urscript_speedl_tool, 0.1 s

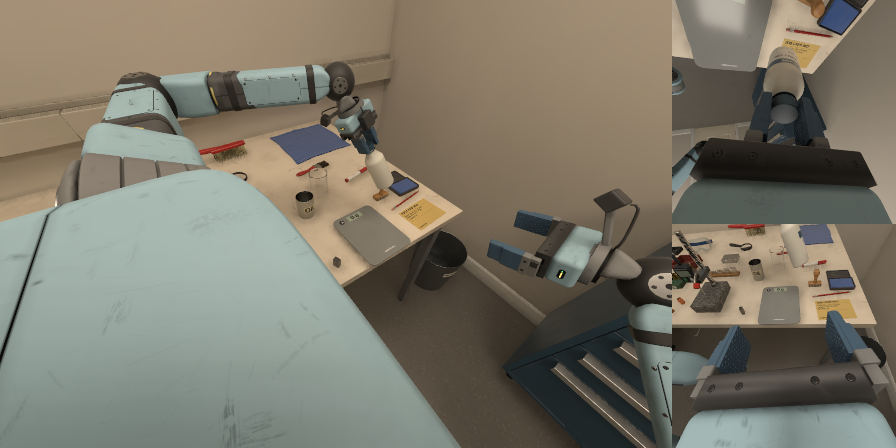R 327 318 274, -59 28 76, 77 -10 63, 94. L 88 299 588, 48 88 1, 62 -35 70, 30. Camera 576, 0 73 69, 100 0 0

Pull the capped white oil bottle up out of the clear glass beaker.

speedl(in_tool([-0.099, 0.005, 0.237, -0.35, 0.11, -0.30]), a=5) # right
rq_move(0) # right
speedl(in_tool([-0.097, -0.004, 0.054, 0.22, 0.20, 1.97]), a=5) # left
rq_move(255) # left
